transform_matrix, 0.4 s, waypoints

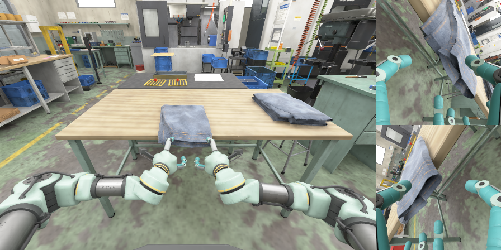R 597 -90 -9, 94 14 -31, -30 -5 -95, 96, tips 0 -56 147, 48 28 147, -48 28 147. L 597 68 -5, 94 -13 -31, 30 -4 95, 95, tips 0 55 146, 48 -28 147, -48 -28 147. Base. Head 0 32. Camera 115 0 427, 85 0 -53, 0 -100 0
right matrix: 0.144 -0.305 0.942 0.597 -0.990 -0.046 0.136 -0.090 0.002 -0.951 -0.308 -0.009; gripper: 0.096; thumb: 0.000 -0.056 0.147; index: 0.048 0.028 0.147; middle: -0.048 0.028 0.147
left matrix: 0.139 0.304 0.943 0.597 0.990 -0.044 -0.131 0.068 0.002 0.952 -0.307 -0.005; gripper: 0.095; thumb: 0.000 0.055 0.146; index: 0.048 -0.028 0.147; middle: -0.048 -0.028 0.147
base: 0.000 0.000 0.000
head: -0.001 0.550

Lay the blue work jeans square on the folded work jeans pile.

right matrix: 0.144 -0.305 0.942 0.613 -0.990 -0.045 0.137 -0.071 0.001 -0.951 -0.308 -0.012; index: 0.049 0.028 0.147
left matrix: 0.139 0.304 0.943 0.613 0.990 -0.045 -0.131 0.072 0.002 0.952 -0.307 -0.012; gripper: 0.096; thumb: 0.000 0.056 0.146; middle: -0.049 -0.028 0.147
head: 0.001 0.551
